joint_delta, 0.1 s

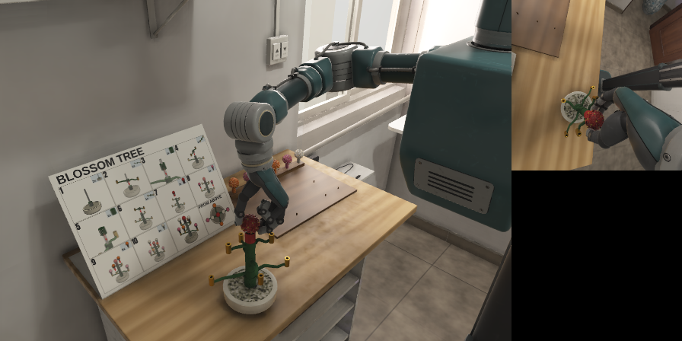R joints 82 -1 -96 99 90 -89 -140, 356 179 214, 18 44 -88, -47 -75 -47, 34, tips 15 22 124, 24 71 125, 6 71 125, -9 41 58, -21 40 52. Torso joints 816. Camera -97 619 703, 61 -61 -50, -70 -71 1

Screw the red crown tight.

R487503511503497522708485t501511497i499494499m500495498r500500499l500500499
